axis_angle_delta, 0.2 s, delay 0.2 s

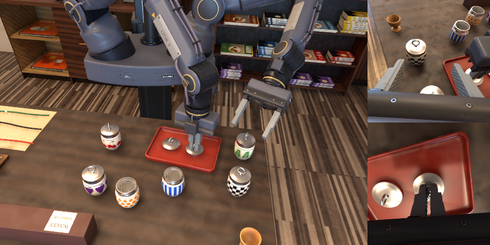R 455 134 809, -1 -1 -100, 47 88 -1, 5. L 499 268 912, 64 -52 -56, -63 -78 0, 75. Camera 1036 54 1371, -77 6 -63, 6 100 3

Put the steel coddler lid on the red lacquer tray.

right position: 0.0 0.0 -0.2; rotation: 0.53 -0.77 0.36 0.1; gripper: 2.5
left position: 0.0 0.0 0.0
